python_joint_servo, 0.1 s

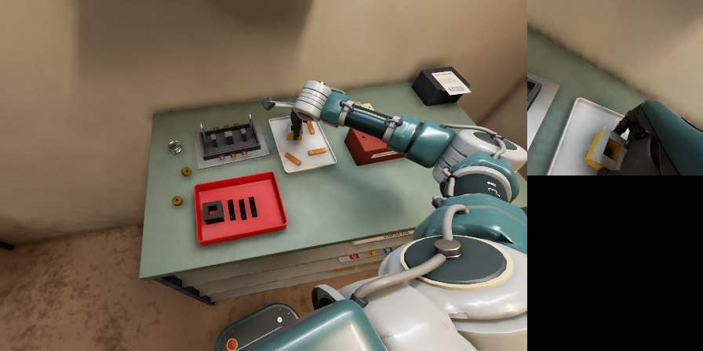R joints 40 61 -52 98 33 -66 66, 571 -346 33, 0 1 -100, 89 -45 0, 29, tips 15 15 124, 15 74 125, 6 43 74, -10 41 65, -21 39 59. Torso joints 777. Base. Head -24 57. Camera 117 -34 605, 49 -22 -84, -41 -91 0
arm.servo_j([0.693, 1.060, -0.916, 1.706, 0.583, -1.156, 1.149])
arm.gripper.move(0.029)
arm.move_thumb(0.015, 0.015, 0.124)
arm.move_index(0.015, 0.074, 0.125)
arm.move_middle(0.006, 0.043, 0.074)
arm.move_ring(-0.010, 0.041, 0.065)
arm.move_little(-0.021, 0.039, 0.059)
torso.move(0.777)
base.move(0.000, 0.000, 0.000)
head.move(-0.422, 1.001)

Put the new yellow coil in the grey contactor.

arm.servo_j([0.694, 1.061, -0.915, 1.710, 0.583, -1.160, 1.151])
arm.gripper.move(0.013)
arm.move_thumb(0.017, 0.037, 0.120)
arm.move_index(0.018, 0.055, 0.120)
arm.move_middle(0.006, 0.043, 0.071)
arm.move_ring(-0.010, 0.041, 0.063)
arm.move_little(-0.020, 0.039, 0.056)
